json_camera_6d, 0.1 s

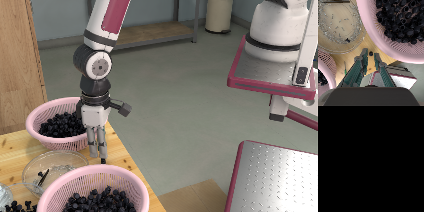R -155 111 881, -2 86 52, 12 -51 85, 17. Camera 608, 2 -85 -52
{"arm": {"position": [-0.155, 0.111, 0.881], "rotation": [-0.993, -0.081, 0.089, 0.118, -0.510, 0.852], "gripper": 0.017}}

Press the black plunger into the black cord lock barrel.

{"arm": {"position": [-0.151, 0.080, 0.860], "rotation": [-0.993, -0.080, 0.090, 0.119, -0.511, 0.851], "gripper": 0.018}}
